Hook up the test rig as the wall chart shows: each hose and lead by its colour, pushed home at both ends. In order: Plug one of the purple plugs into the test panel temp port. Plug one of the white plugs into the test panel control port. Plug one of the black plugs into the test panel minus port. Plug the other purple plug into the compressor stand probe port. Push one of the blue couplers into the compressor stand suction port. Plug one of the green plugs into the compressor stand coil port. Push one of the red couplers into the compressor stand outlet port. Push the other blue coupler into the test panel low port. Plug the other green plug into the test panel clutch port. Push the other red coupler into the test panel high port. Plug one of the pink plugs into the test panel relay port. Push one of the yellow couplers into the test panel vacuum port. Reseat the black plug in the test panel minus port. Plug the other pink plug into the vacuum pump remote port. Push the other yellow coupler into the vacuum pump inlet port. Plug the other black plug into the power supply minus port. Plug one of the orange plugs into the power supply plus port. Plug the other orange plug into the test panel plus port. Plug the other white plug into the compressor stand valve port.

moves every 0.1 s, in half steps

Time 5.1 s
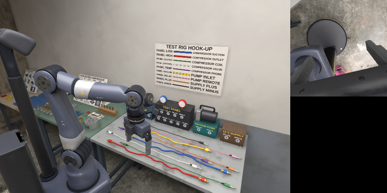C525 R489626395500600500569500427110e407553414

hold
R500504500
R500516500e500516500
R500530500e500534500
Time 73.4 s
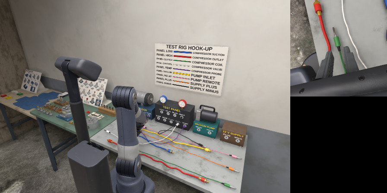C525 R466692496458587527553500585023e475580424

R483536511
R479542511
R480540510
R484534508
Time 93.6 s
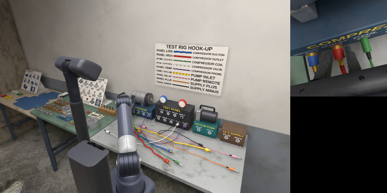C525 R467700602527586543585500447033e462623496

R501496497
R500492496
R496474486
R493450474502502499500
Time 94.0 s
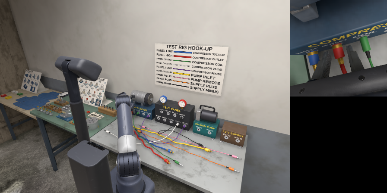C525 R467699601527586543585500447035e462621495

R492426455500514500500
R495416441500526500500
R504416428500530500500
R513424420500532500500
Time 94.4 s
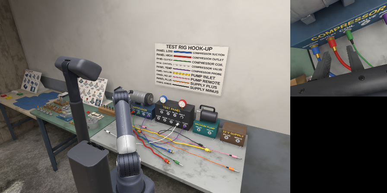C525 R466681589534586539575500434035e461609485

R524430411498534501500
R530440407498534501500
R536450405500532500500
R540460403500532500500
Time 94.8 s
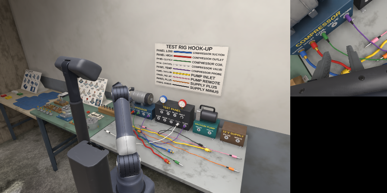C525 R472668570541586530557501418035e463597471

R546468401498534501500
R551474398497534499500
R554482399497534499500
R557488399498534501500
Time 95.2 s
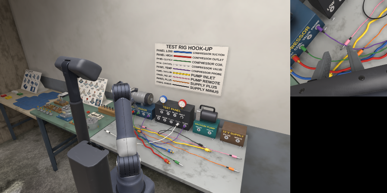C525 R480663552547586520539500408035e467589457

R559496400498534501500
R559502403500532500500
R560506404500532500500
R563512405498534501500
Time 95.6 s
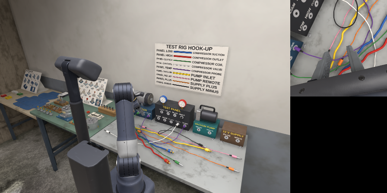C525 R494663528550586507513501401035e471583444

R562518408497534499500
R561524411497532499500
R562530412500532500500
R564536414500532500500
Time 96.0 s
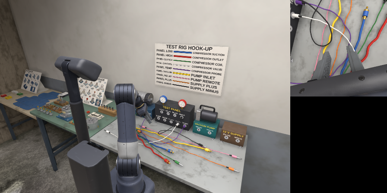C525 R506667511550586496491500400035e474581435

R561542418500532500500
R559550422500532500500
R557556430500532500500
R556562435498532501500
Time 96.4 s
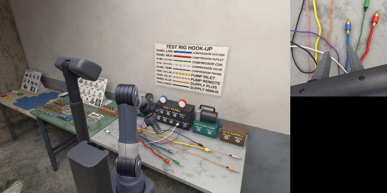C525 R519677494547587484468501405035e477581433

R553574442498532501500
R548578452500528500500
R534564468502520499500
R523548480500512500500
